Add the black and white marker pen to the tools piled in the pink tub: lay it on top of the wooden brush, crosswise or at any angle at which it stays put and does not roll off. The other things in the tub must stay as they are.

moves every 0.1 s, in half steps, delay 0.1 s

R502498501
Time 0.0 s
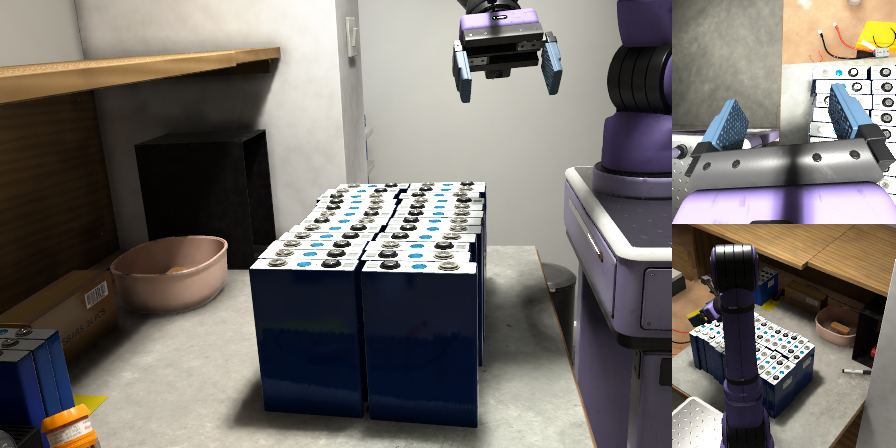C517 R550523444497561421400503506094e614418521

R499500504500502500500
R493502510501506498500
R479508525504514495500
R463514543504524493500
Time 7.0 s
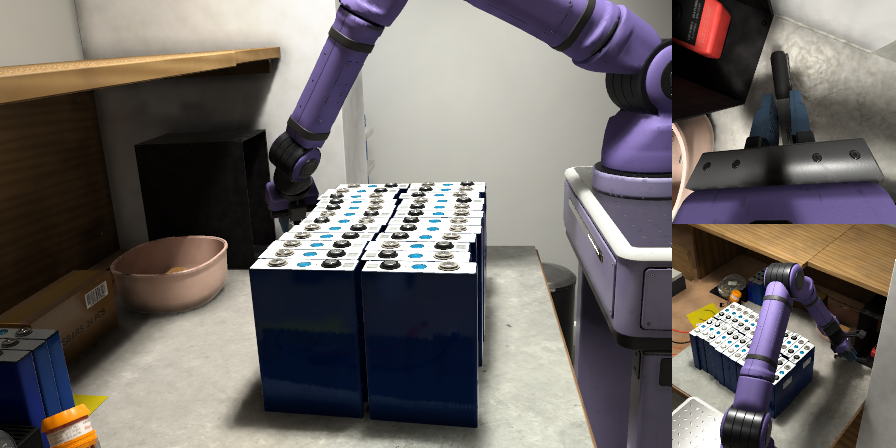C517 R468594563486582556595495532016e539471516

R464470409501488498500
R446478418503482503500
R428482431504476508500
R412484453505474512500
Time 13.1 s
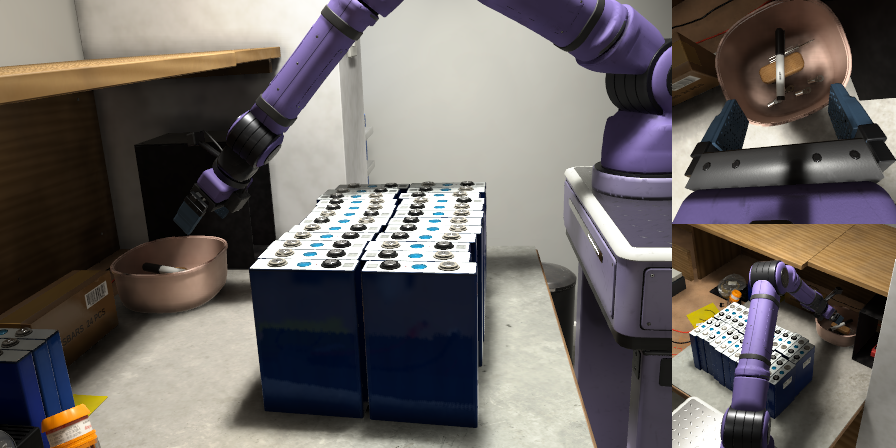C517 R432581530439573529543500590094e540474506

hold
hold
hold
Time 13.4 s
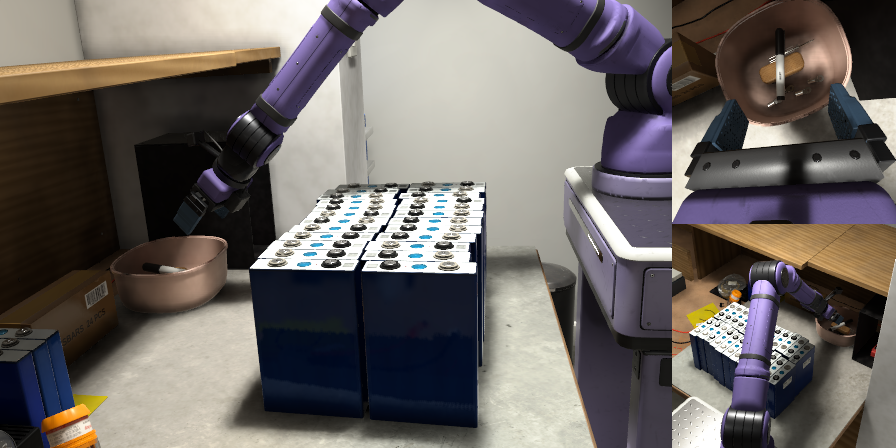C517 R432581530439573529543500590094e540474506

hold
hold
hold
hold
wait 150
done
